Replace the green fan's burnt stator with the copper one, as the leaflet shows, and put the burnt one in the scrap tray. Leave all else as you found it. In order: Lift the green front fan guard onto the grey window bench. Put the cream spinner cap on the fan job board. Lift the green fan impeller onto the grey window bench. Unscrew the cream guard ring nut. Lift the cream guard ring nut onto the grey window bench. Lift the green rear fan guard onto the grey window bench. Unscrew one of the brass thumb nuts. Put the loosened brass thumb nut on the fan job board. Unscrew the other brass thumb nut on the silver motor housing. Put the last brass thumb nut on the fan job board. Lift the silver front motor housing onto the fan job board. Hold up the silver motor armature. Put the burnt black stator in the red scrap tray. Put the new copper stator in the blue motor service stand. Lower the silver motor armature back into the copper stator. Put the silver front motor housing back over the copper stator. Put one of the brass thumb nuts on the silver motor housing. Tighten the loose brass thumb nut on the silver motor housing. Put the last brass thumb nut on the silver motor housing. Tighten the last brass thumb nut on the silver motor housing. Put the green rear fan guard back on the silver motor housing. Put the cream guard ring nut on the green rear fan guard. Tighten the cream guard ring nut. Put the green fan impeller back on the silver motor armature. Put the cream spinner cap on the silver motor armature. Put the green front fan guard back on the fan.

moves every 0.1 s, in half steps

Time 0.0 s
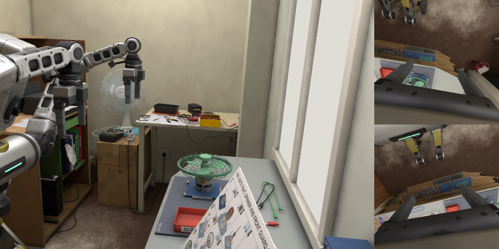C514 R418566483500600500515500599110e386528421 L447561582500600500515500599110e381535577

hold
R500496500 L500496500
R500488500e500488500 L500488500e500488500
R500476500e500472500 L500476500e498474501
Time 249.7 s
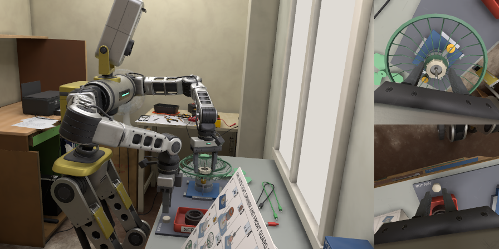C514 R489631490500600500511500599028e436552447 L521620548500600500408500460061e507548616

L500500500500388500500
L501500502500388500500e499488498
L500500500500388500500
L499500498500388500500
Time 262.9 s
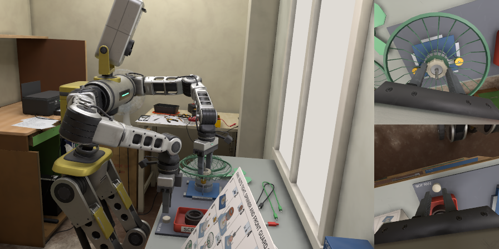C514 R489631490500600500511500599028e436552447 L522621548500600500437500422048e507548616

L499500498500616500500
L499500498500616500500
L499500498500614500500
L499500498500614500500
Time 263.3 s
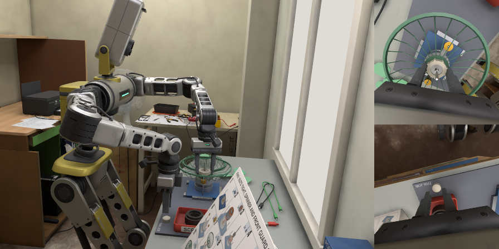C514 R489631490500600500511500599028e436552447 L522621548500600500400500495048e508550617

L499500498500616500500
L499500498500616500500e500500500
L499500498500614500500
L497500500500614500500
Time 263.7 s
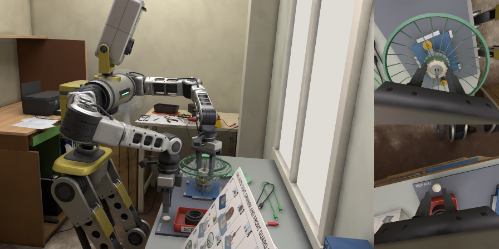C514 R489631490500600500511500599028e437551447 L522621548500600500430500572048e508550617

L497500500500616500500
L497500500500616500500
L497500500500616500500
L497500500500608500500
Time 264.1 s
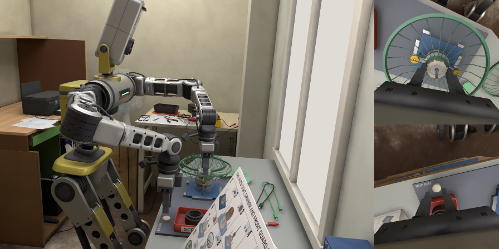C514 R489631490500600500511500599028e437551447 L522622548500600500508500600048e508552617

L497500500500568500500
hold
hold
hold
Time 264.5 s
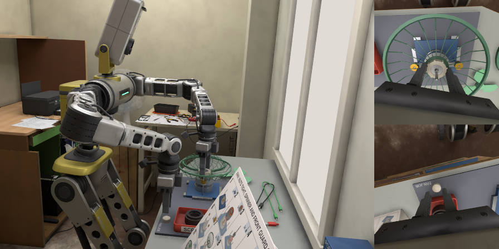C514 R489631490500600500511500599028e437551447 L522622548500600500536500593048e508552617

L497500500500504500513
hold
hold
hold
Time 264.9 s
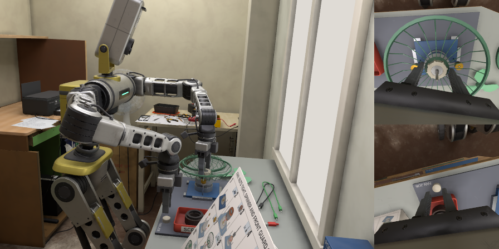C514 R489631490500600500511500599028e436551447 L521622548500600500537500593061e508552617

L501484502
L501458502
L501440502
L503440503500498500500
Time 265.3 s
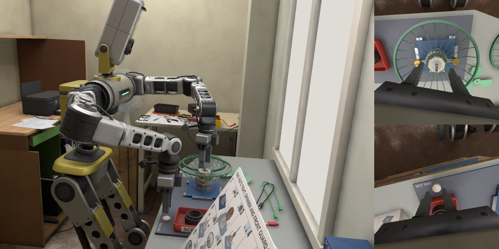C514 R489631490500600500511500599028e436551447 L522613548500600500537500593061e508548618

L515452516500490500500
L532472536501476502500
L552490558501462502500
L570502580500448500500
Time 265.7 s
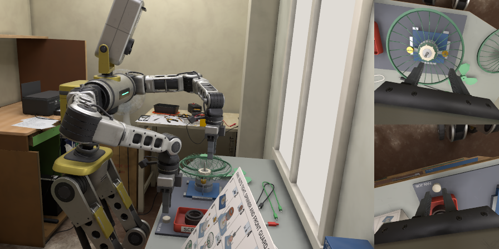C514 R489631490500600500511500599028e436551447 L530607557500600500517500599061e508545624

L581512591500440500500
L584524594500438500500
L581536591500440500500
L579546588500442500500e496518534
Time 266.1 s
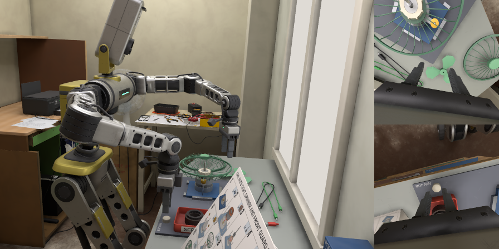C514 R489631490500600500511500599028e436551447 L548613577500600500472500596061e508548636

L573560580500448500500
L560572567502456499500
L542576548502470499500
L523568525500484497500
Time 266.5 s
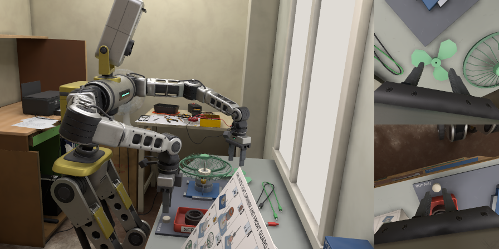C514 R489631490500600500511500599028e436552447 L559628590500600500446500584061e508555638

L509546508499494498500
L501520502500498500500
hold
L500500500
hold
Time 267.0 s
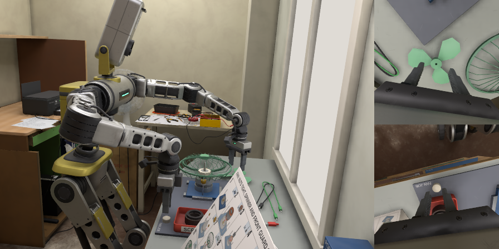C514 R489631490500600500511500599028e436552447 L560632590500600500444500583061e508558637

hold
L502518499500502500485
L502536499
L500540500
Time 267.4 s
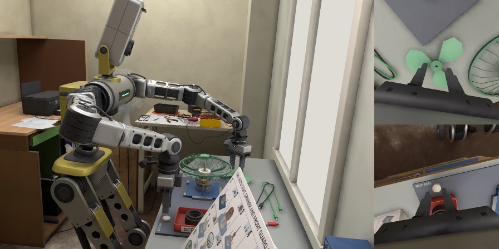C514 R489631490500600500511500599028e436552447 L560637590500600500445500583046e508561636

L500530500
L500516500
hold
L500502500
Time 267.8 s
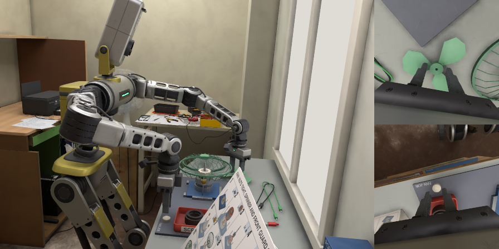C514 R489631490500600500511500599028e436552447 L560640590500600500445500584046e508563635

hold
L500500500500500500480
hold
hold
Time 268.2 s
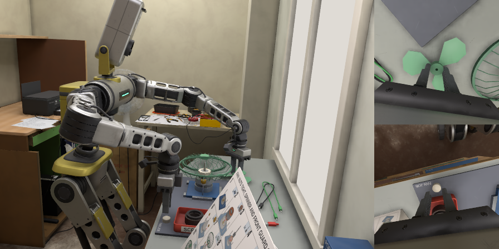C514 R489631490500600500511500599028e436552447 L560640590500600500445500584031e508563635

hold
L500496500
L500474500
L497446497
L491418489
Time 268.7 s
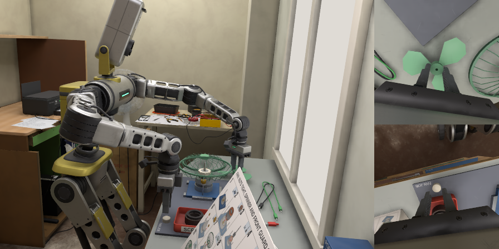C514 R489631490500600500511500599028e436552447 L560635590500600500445500584031e508560636

L481400479
L469394466
L458400454
L448410442
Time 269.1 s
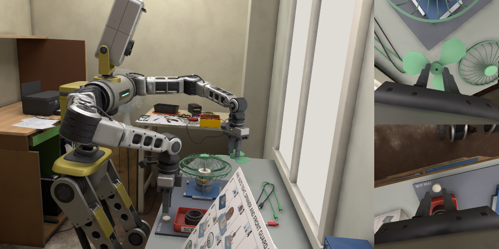C514 R489631490500600500511500599028e436552447 L553613583500600500445500584031e508548638

L442418434
L435430426
L431440422e495458463
L428452417
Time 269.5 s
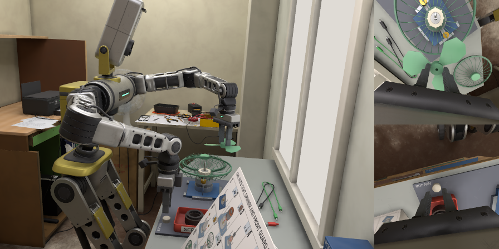C514 R489631490500600500511500599028e436552447 L540598568500600500445500583031e507539632

L425462417
L429478421
L439494431
L457508450
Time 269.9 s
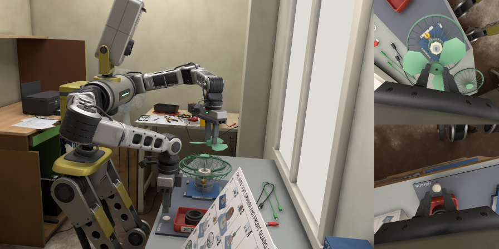C514 R489631490500600500511500599028e436552447 L525593551500600500445500583031e506535621

L475518472
L488516489
hold
hold
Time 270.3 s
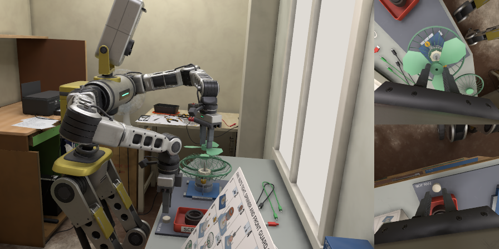C514 R489631490500600500511500599028e436552447 L521595548500600500445500584031e506536618

hold
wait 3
L503526500
L503550500
L501558502
